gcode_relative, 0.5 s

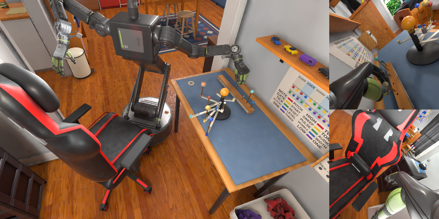R 379 -289 989, 0 0 -100, 100 0 0, 96, tips 15 -12 123, 21 106 124, 4 106 125, -13 107 122, -28 104 102. L -11 723 816, 18 13 -98, -80 -56 -22, 12, tips 15 -33 124, 24 -59 125, 6 -60 125, -10 -40 61, -21 -39 55. Base. Camera 1065 530 1604, -64 -21 -74, -30 95 -1

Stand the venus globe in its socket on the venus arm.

T2 G91 G1 X68.3 Y-7.4 Z78.6 A0.1 B0.0 C3.6 S0.0
T2 M100 (ring) 0.1 -0.9 -1.7
T2 M100 (little) -0.3 -1.8 -1.8
